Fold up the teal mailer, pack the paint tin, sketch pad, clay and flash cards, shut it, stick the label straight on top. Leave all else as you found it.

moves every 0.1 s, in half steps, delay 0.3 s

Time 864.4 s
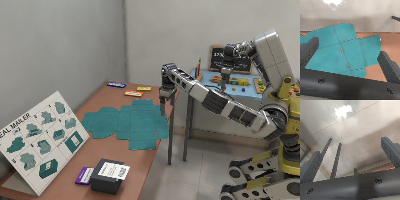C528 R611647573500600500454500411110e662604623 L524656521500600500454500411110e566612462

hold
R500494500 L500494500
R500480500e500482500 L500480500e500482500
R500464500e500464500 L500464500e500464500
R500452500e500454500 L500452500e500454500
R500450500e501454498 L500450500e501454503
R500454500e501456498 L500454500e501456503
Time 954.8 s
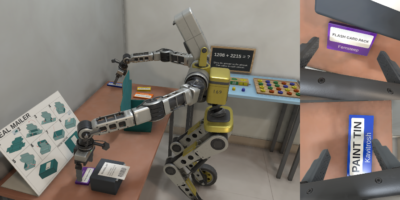C528 R433688688454588514516492598078e530634681 L431690448487599502484500401110e505628472

R500504511
R499502502499502502500
R500500500
hold
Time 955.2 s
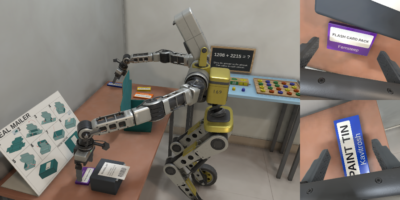C528 R433690693455588516533500594078e530635680 L431690448487599502484500401110e505628472

hold
hold
hold
L503500499
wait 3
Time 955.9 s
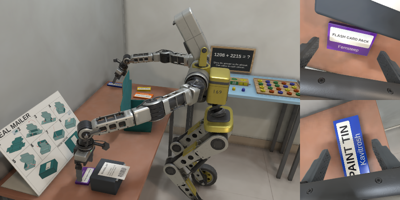C528 R433690693454587516533500594078e530635680 L431690448487599502484500401110e506628471

R504518500500500500503
R506538500500498500500
R501542503
R494532504
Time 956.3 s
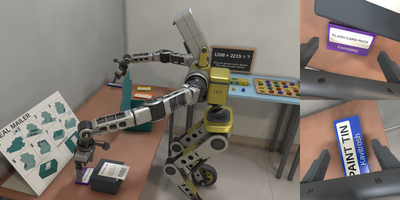C528 R433690693454587516533500594079e530636681 L431690448487599502484500401110e506628471

R494518500
R498508499
hold
R500500500500500500472
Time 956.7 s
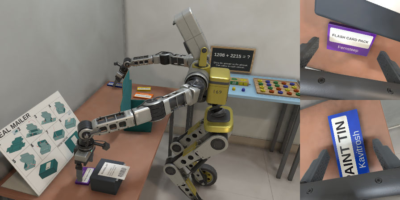C528 R433698693454587516532500595081e529639679 L431690448487599502484500401110e506628471

R500500500
hold
hold
R499498502
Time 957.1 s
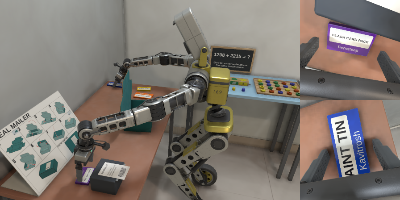C528 R433698693454587516532500595059e529639679 L431690448487599502484500401110e506628471

R499488502500500500497
R500472500
R501448498
R500432500
R500450500
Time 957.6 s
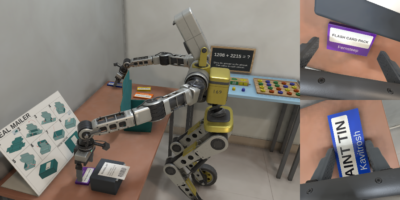C528 R433697694454587516532500595055e530638680 L431690448487599502484500401110e506628471

R500482500
hold
hold
R524488469500488500500
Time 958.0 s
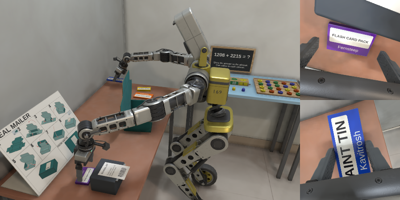C528 R433686693454587516532500595055e530634681 L431690448487599502484500401110e506628471

R549478438500476500500
R565470427500468500500
R564472423500466500500e553478545 Le500500500
R564472423498468499500
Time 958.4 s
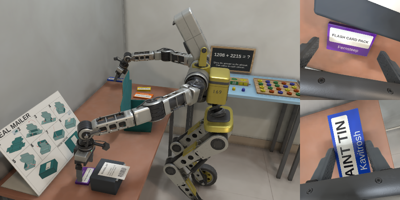C528 R438684687453587512524500597055e536632687 L431690448487599502484500401110e506628471

R565474421499468497500
R565476421501466498500
R566480419500466500500
R566486419498468499500
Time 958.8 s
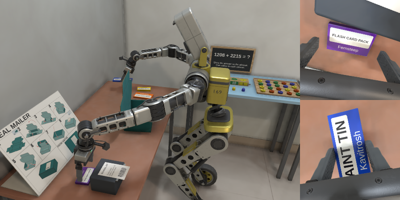C528 R451678671451587500501500600055e546628695 L431690448487599502484500401110e506628471

R566492419498468499500
R566496419498466499500
R566498419500466500500e511494505
R566500419500466500500
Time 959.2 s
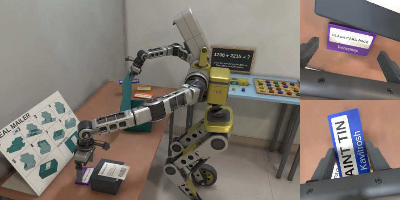C528 R465675653453587489477500597055e552628698 L431690448487599502484500401110e506628471

R566500419498468499500
R565498421498468499500
R565500421501468498500
R562500417501466498500
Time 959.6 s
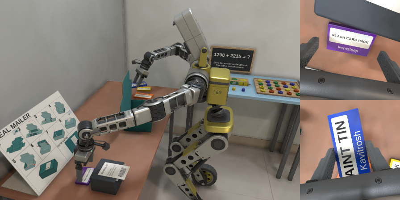C528 R479675636457587478454500589055e554627699 L431690448487599502484500401110e506628471

R555500413500466500500
R539500406498468499500e450492469
R520500400498468499500e437490459
R501500399500468500500
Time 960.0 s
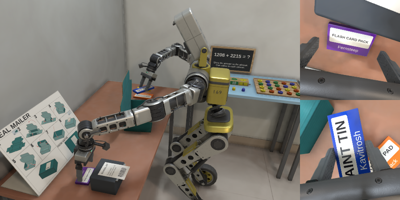C528 R492675618464588468433499575055e550627697 L431690448487599502484500401110e506628471

R487500400500468500500
R481498399500468500500
R481498399498468499500
R481502399498468499500
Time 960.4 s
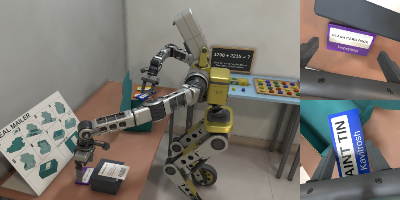C528 R493675596473588461418500557055e535626685 L431690448487599502484500401110e506628471

R480506401499468502500
R482526413499468502500
R484554429499468502500
R491580459500468500500
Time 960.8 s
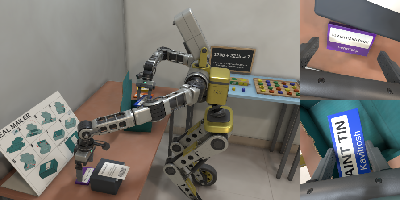C528 R489675575483588455406500535055e521628668 L431690448487599502484500401110e506628471

R497592486500470500500e496552479
R499576502498480499500e502540494
R499548502
R499522502499500502500
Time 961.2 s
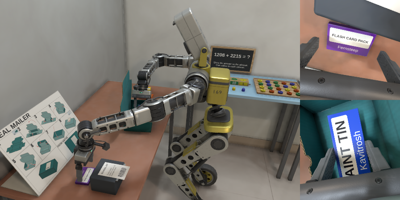C528 R487690564494588452401500512055e517638657 L431690448487599502484500401110e506628471

R499508502501502503514
hold
R500500500500500500500
hold
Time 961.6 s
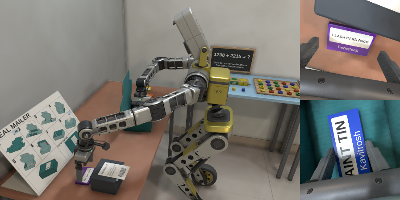C528 R486697565495588452400500509068e517641657 L431690448486599502484500401110e506628471

R500498500
R500482500
R501464503501502498500
R505450515502514496500
R508446529505526493500
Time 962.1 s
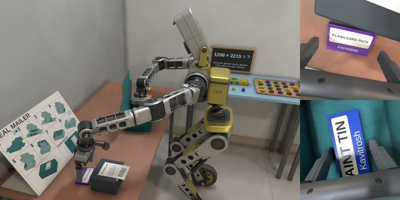C528 R487697565495588452400500509069e517640657 L431690448487599502484500401110e506628471

R511446537506534490500
R512448539506534490500
R512452544508534490500
R513458548508536490527
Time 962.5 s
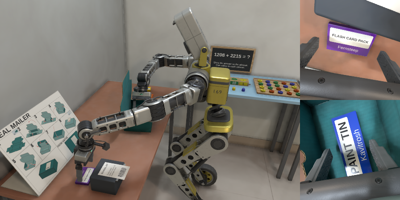C528 R488686569492589455403503522069e518633662 L431690448487599502484500401110e506628471

R515470554506536490500
R516482561506534490500
R515492564506534490500
R512498565508534490500
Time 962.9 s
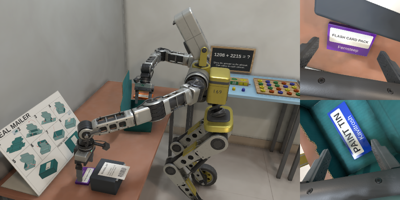C528 R491676579488592462412508547096e522625669 L431690448487599502484500401110e506628471

R509500567509536489500
R503500566506536490500
R499500566506534490500
R496502568506534490500e529484529
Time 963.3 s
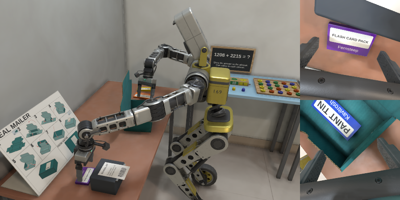C528 R494675592486594470428511569096e528622677 L431690448487599502484500401110e506628471

R494502567508534490500e525486523
R492500566508534490500
R490504565508534490500
R490508565506536490500
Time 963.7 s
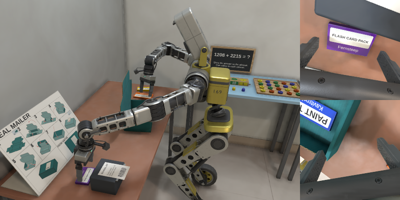C528 R493675607486597478450512585096e534620684 L431690448487599502484500401110e506628471

R490514565506536490500
R491520563508534490500
R493526560508534490500
R492532557508536490500
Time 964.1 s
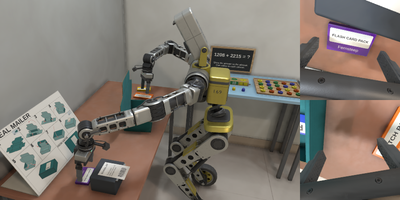C528 R492676621489598486475511596096e539620689 L431690448487599502484500401110e506628471

R492536555506536490500
R493540553506534490500
R493542553508534490500
R492540551508534492500
